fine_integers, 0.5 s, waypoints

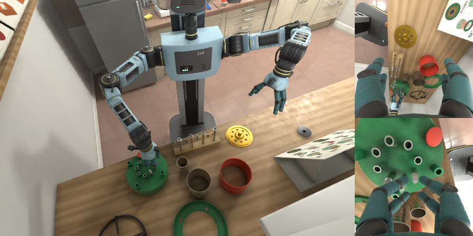R 552 -265 838, -1 7 -100, -98 21 2, 20, tips 18 -18 131, 19 18 131, -19 16 131, -19 -17 131. L 453 260 1050, 9 -18 -98, 89 45 0, 112, tips 19 66 131, 19 -66 131, -19 -66 131, -19 66 131. Base. Camera 967 -118 1650, -63 -1 -78, 10 99 -9
55168,-26497,83824,-19513,24175,903,1970,1849,-1759,13121,1857,1831,13102,-1857,1634,13096,-1857,-1656,13102,45272,26032,105048,15609,25230,-1545,11170,1857,6610,13105,1857,-6606,13105,-1857,-6606,13105,-1857,6613,13102,0,0,0

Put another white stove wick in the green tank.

53503,-25573,87006,-20491,23422,851,2198,1849,-1956,13121,1857,1854,13102,-1857,1938,13087,-1857,-1824,13102,45265,26036,105047,15607,25226,-1555,11170,1857,6610,13105,1857,-6606,13105,-1857,-6606,13105,-1857,6613,13102,1,-7,-1
